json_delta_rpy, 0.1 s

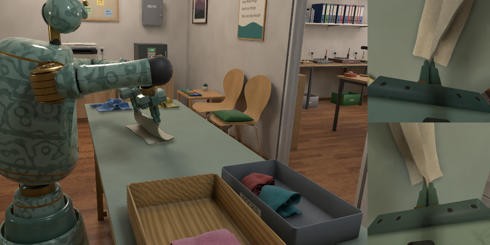R 475 8 101, 26 7 -96, 95 15 26, 3. L 441 262 89, 27 5 -96, -95 -16 -27, 3. Base. Camera 148 -1268 469, 32 91 -28, 95 -32 2

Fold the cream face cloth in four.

{"right": {"position": {"x": 8.3, "y": 1.2, "z": 6.9}, "grip": 0.00}, "left": {"position": {"x": 8.0, "y": 0.9, "z": 6.9}, "grip": 0.01}}
